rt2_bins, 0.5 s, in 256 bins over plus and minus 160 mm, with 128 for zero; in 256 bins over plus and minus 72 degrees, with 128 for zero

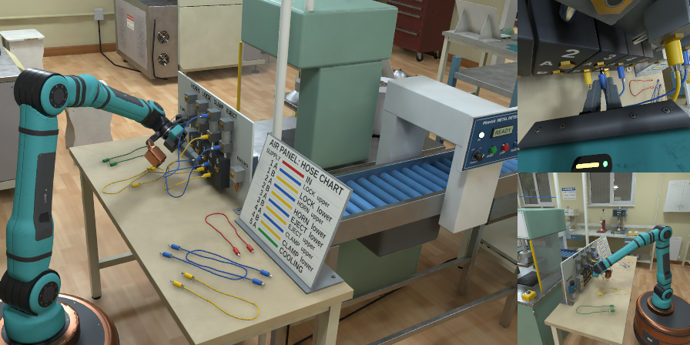R 733 17 106, 27 -77 -58, -20 -64 75, 12. Camera -534 -1411 984, 68 59 -44, 68 -73 5

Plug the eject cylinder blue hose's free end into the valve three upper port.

0 142 122 127 127 126 131 255
